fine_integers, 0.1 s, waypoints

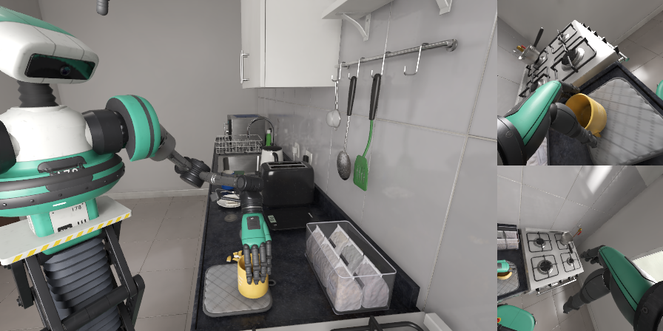R 362 44 675, 0 0 -100, 100 0 0, 96, tips 15 -12 123, 21 106 124, 4 106 125, -13 107 122, -28 104 102. L 386 290 91, -1 -1 -100, -71 70 0, 96, tips 15 12 123, 21 -106 124, 4 -106 125, -13 -107 122, -28 -104 102. Camera 747 -150 550, -60 74 -29, 78 63 -1
36185,4410,67471,22198,22230,50,9600,1492,-1201,12307,2112,10562,12425,393,10631,12533,-1256,10666,12164,-2815,10434,10224,38568,29021,9071,12140,-28868,40,9600,1506,1198,12309,2111,-10565,12424,396,-10619,12530,-1255,-10691,12154,-2813,-10439,10221

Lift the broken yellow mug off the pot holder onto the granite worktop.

36166,4432,67492,22196,22230,52,9600,1492,-1200,12307,2112,10562,12425,393,10631,12533,-1256,10666,12164,-2815,10434,10224,38526,29000,8568,12238,-28855,61,9600,1506,998,12409,2111,-10365,12524,396,-10319,12530,-1255,-10391,12154,-2813,-10239,10321
